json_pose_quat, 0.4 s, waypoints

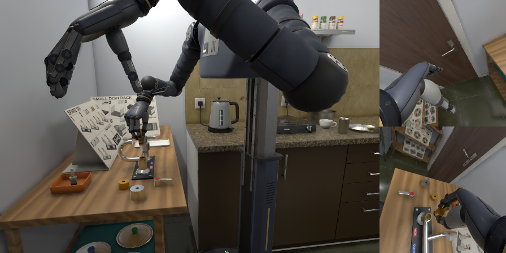R 371 -115 162, 0 0 -100, 68 73 0, 17, tips 15 31 124, 24 64 125, 6 62 125, -10 43 56, -22 41 51. L 495 360 376, 0 0 -100, -100 0 0, 96, tips 15 12 123, 21 -106 124, 4 -106 125, -13 -107 122, -28 -104 102. Base. Camera 491 762 392, -34 -91 -22, -94 35 -1
{"right": {"position": [0.371, -0.115, 0.162], "rotation": [0.000, -0.366, -0.931, 0.002], "gripper": 0.017, "thumb": [0.015, 0.031, 0.124], "index": [0.024, 0.064, 0.125], "middle": [0.006, 0.062, 0.125], "ring": [-0.010, 0.043, 0.056], "little": [-0.022, 0.041, 0.051]}, "left": {"position": [0.495, 0.360, 0.376], "rotation": [0.001, 0.708, -0.707, 0.000], "gripper": 0.096, "thumb": [0.015, 0.012, 0.123], "index": [0.021, -0.106, 0.124], "middle": [0.004, -0.106, 0.125], "ring": [-0.013, -0.107, 0.122], "little": [-0.028, -0.104, 0.102]}, "base": [0.000, 0.000, 0.000]}

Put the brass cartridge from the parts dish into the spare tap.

{"right": {"position": [0.370, -0.115, 0.119], "rotation": [-0.002, -0.344, -0.939, -0.001], "gripper": 0.003, "thumb": [0.016, 0.044, 0.121], "index": [0.023, 0.058, 0.124], "middle": [0.006, 0.056, 0.122], "ring": [-0.011, 0.044, 0.055], "little": [-0.021, 0.041, 0.051]}, "left": {"position": [0.494, 0.359, 0.376]}}
